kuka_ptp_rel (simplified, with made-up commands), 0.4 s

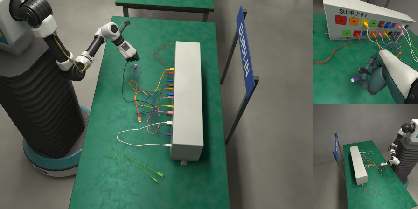R joints -5 18 100 -23 -96 116, 346 -446 88, 27 -10 -96, -36 -93 0, 5, tips 18 32 107, 18 58 109, 6 46 62, -11 44 55, -22 43 50. Torso joints 439. Base. Camera -707 -1037 1344, 53 22 -82, 42 -91 3

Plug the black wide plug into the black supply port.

PTP_REL {A1 -0.34, A2 0.42, A3 0.22, A4 0.52, A5 0.10, A6 0.28}
GRIP(0.0)
SET_base({forward -26.0, left -27.8, turn_left -6.63})
